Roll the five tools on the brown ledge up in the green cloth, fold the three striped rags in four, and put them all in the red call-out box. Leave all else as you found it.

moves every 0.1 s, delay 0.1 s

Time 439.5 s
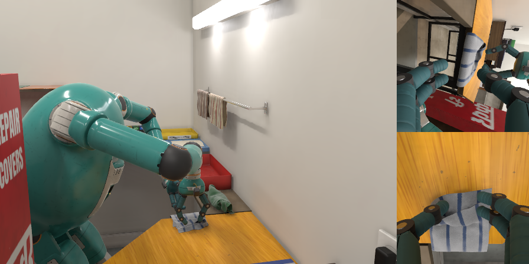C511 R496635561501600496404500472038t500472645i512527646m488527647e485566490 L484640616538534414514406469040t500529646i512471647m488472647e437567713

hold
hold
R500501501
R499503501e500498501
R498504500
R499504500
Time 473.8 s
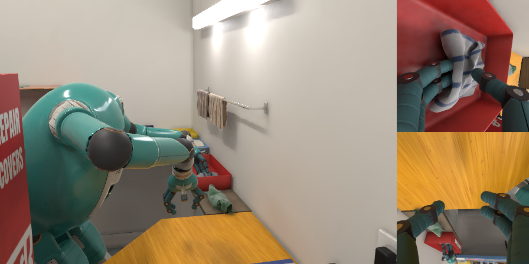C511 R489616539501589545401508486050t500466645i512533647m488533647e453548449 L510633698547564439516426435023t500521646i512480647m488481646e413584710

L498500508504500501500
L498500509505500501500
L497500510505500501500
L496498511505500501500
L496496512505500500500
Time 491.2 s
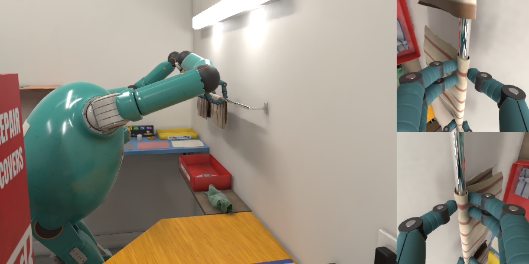C511 R526539657564569534431571487012t500485645i512513646m488514646e507516567 L515538706572569494569429514011t500514645i512485646m488486646e419542735

Rt500507498 Lt500495498i500503499m500502499
Rt500506498i500496499m500497499 L501501500t500494498m500503499
Rt500505498m500498499 Lt500496499i500502499m500502499
Rt500504499i500497499 Lt500497500i500501500m500501500
Rm500499500 Lt500498500m500500501
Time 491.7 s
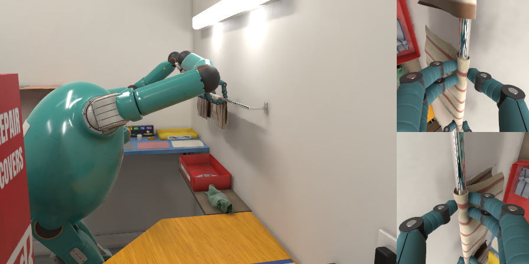C511 R526539657564569534431571487011t500485645i512513646m488514646e507516567 L515538706572569494569429514011t500514645i512485646m488486646e419542735

Rt500503499i500498499
hold
Rt500502499m500500501
Ri500499500m500501500
hold
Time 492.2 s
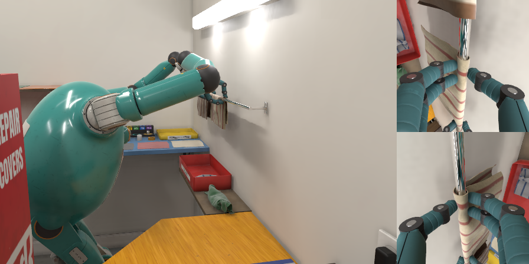C511 R526539657564569534431571487012t500484645i512513646m488514646e507516567 L515538706572569494569429514012t500514646i512485647m488485647e419542735

Rt500501500 Li500501500
Rt500502500 Lt500498500
Rt500503499i500498499m500499500
hold
Rt500502499 Lt500498499
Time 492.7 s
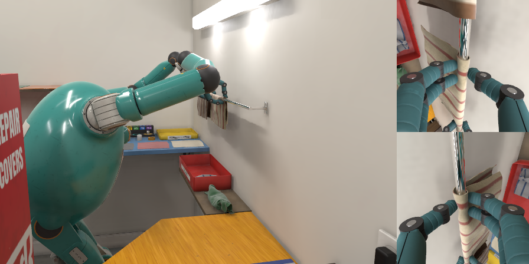C511 R526539657564569534431571487012t500484645i512513646m488514646e507516567 L515538706572569494569429514012t500514646i512485647m488485647e419542735

Ri500499500m500501500
Rt500501500
Rt500504499i500498500m500499500 Lt500495498i500503499m500503499
Rt500507498i500495499m500496499 Lt500492497i500506498m500505498
Rt500509497i500493498m500494499 Lt500489496i500508497m500507497
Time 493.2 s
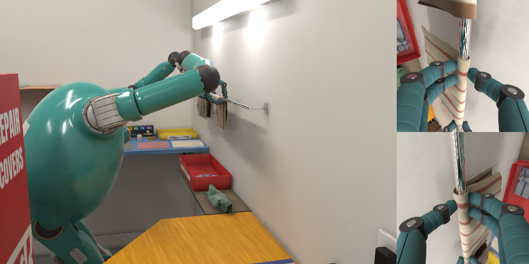C511 R526539657564569534431571487012t500485645i512513647m488514646e507516567 L515538706572569494569429514011t500514646i512485647m488486647e419542735

Rm500495498 Li500507498
Ri500493497m500495498
Rt500509496
hold
R499500500
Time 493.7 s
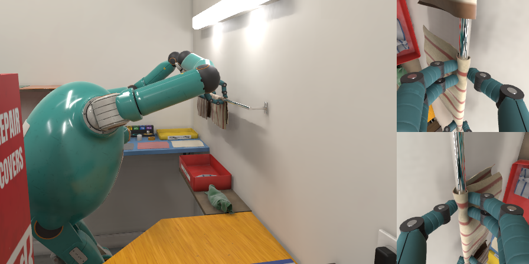C511 R526539657564569534431571487011t500485645i512513647m488513646e507516567 L515538706572569494569429514010t500513646i512486647m488487646e419542735

R498499500t500509497 L499500500
R498498499
R497498499 L499499500
R497497500 L498499500
R497497500 L498499500
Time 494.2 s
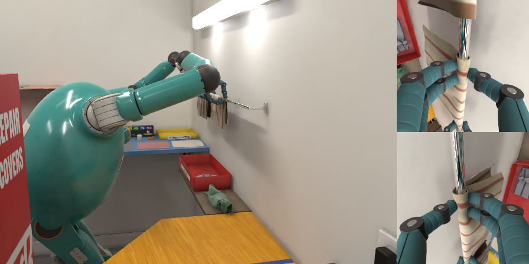C511 R526539657564569534431571487011t500485646i512513647m488513646e507515567 L515538706572569494569429514010t500513646i512485647m488487646e419542735

R497497500 L498499500
R497498500 L498499499
R498499500
R499500500i500493498 L500501500
R500500500t500503499i500496499m500501501 L500501500t500497499i500504499m500500501
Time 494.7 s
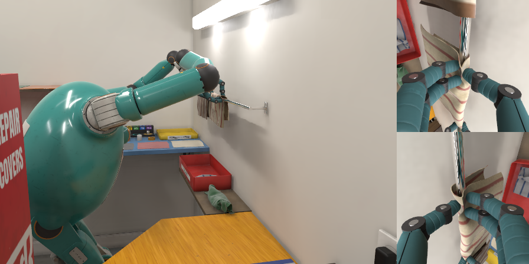C511 R525538657564569534431571487004t500489644i512512646m488509644e507515567 L514537705572569494569429514001t500508644i512488646m488491644e418541735

R500500500i500497499e499497499 L500500500t500499500i500503499
R501500500t500502499i500496499m500499500e499497499 Lt500498499i500503499m500501500
R500499500t500503499e499497499 L500500500t500496499i500504499m500502500
R500499500t500504499i500495499m500497499 L500499500i500505498m500503499
R500499500 Lt500495498m500503499
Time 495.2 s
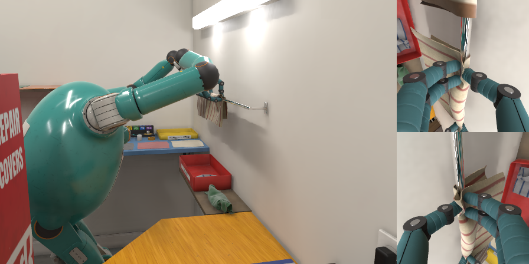C511 R524537657564569534431571487000t500492643i512509645m488509645e506513567 L513537705572569494569429514000t500507644i512489646m488491645e418541735

R500498500t500503499m500497499 L500499500i500505498
R499498500t500503499i500495498 L499499499
hold
R498499500t500503499 L499499500m500504499
L499498500
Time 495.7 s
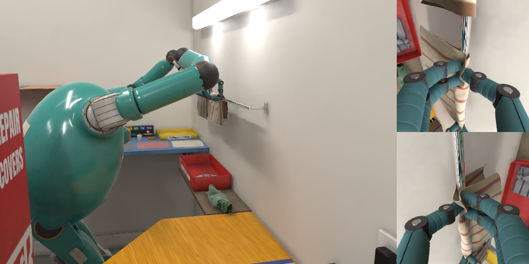C511 R524537656564569534431571487000t500493643i512507645m488508645e506513567 L513536705572569494569429514000t500506643i512490645m488491645e418541735

R498498500m500497500
L499499500
R499499500t500504499m500497499
Ri500496499
Rm500497499
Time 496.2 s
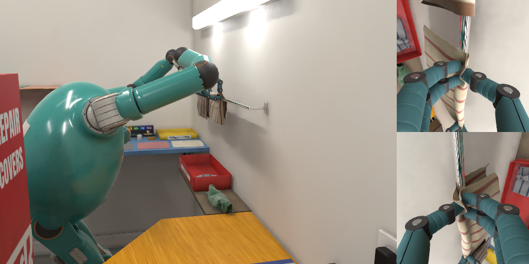C511 R523536656564569534431571487000t500493644i512507645m488508645e506512567 L513535705572569494569429514000t500506643i512490645m488492646e418541735

Ri500495499
Rt500504498m500496499
Rt500505498i500495498
hold
Ri500495498
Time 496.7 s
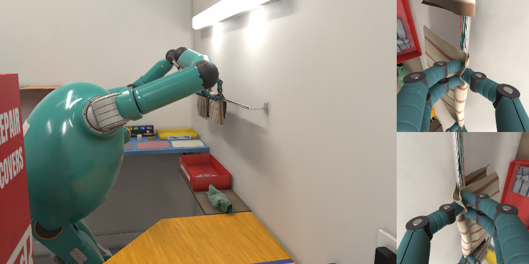C511 R523536656564569534431571486000t500493644i512506646m488508646e506512567 L513536705572569494569429514000t500506643i512490645m488492646e418541735

hold
hold
hold
hold
hold
hold
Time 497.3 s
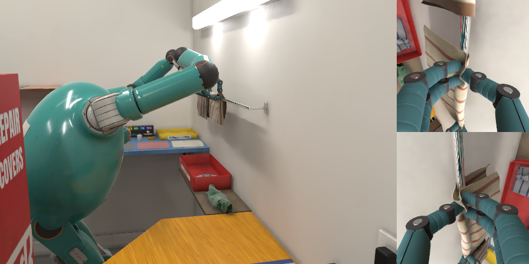C511 R523536656564569534431571486000t500493644i512506646m488508646e506512567 L513536705572569494569429514000t500506643i512490645m488492646e418541735

hold
R499497500t500509496i500492497m500493497 L499496500t500492496i500508497m500506497
R498493499t500510495i500491496m500492496 L498493500t500491496m500507497
R497489499t500510495 L497489500i500509497
R497487500 L497487499t500491496m500507497
R496485500499499501500t500510495i500491496m500492497 L496484499
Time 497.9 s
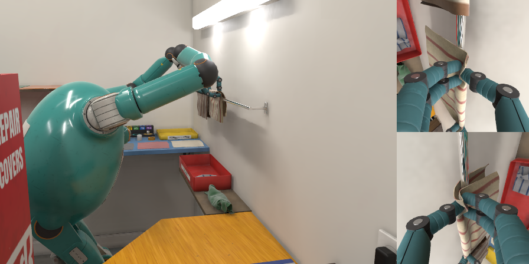C511 R522532656564569534431571487000t500494644i512506646m488507645e505511567 L512532705572569494569429514000t500505643i512490646m488492645e418539735

R495484499 L495484499499500501500m500508497
R494483499 L494483499
R493483499 L494483499
R493482499 L493483499t500490496
R493483499 L492483499
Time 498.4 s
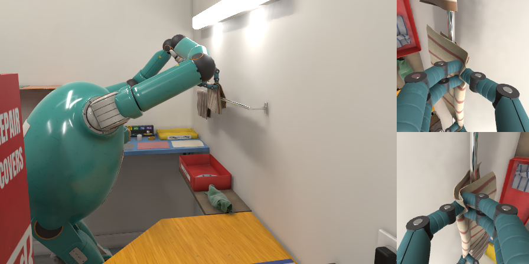C511 R519523656563570534431570485000t500494644i512506646m488507645e503507568 L509523704572569493570430515000t500505643i512490646m488492646e419534734

R492483499 L492483499
R491483499 L491483498t500490495i500510496
R490484498 L490484498m500509496
R489486498 L490485498
R489488498 L489488498
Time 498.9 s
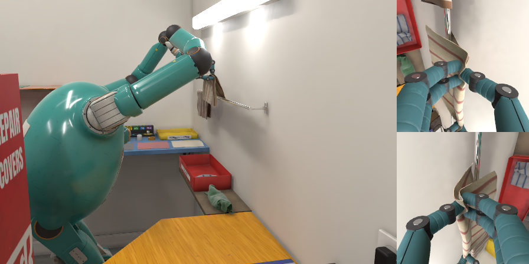C511 R514514655563570534430570485000t500494644i512506646m488507645e500502570 L504514704572569493569430515000t500505644i512490646m488492646e418529733

R488490498 L488490498
R487491498e492486498 L487491498
R485492498e489481496 L486492498
R484493497 L484492498
R484494496 L483494497
